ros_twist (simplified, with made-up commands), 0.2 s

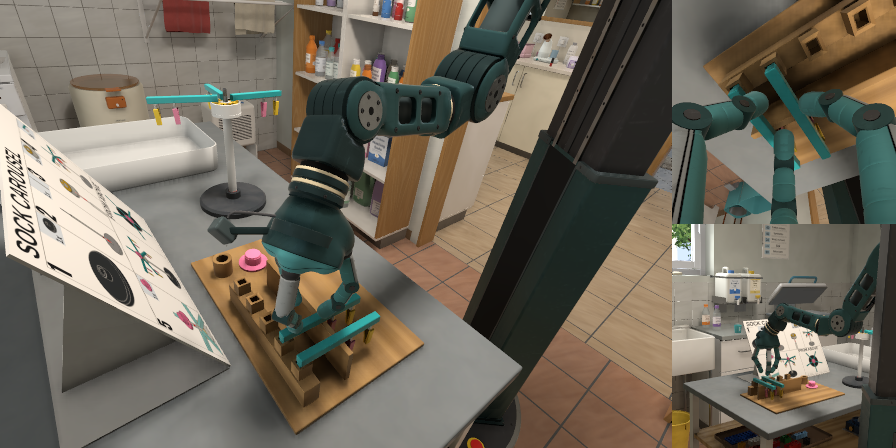R 404 387 107, 0 0 -100, -34 -94 0, 30, tips 0 -24 153, 20 11 152, -20 12 152. Base. Camera 378 701 449, -1 -83 -56, -99 -5 9

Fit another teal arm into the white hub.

twist: {linear: {x: -0.006, y: 0.006, z: -0.016}, angular: {x: -0.02, y: 0.03, z: 0.01}}
gripper: {position: 0.030}
thumb: {thumb_x: 0.000, thumb_y: 0.000, thumb_z: 0.000}
index: {index_x: 0.000, index_y: 0.000, index_z: 0.000}
middle: {middle_x: 0.000, middle_y: 0.000, middle_z: 0.000}
cmd_vel: {linear: {x: 0.000, y: 0.000}, angular: {z: 0.00}}
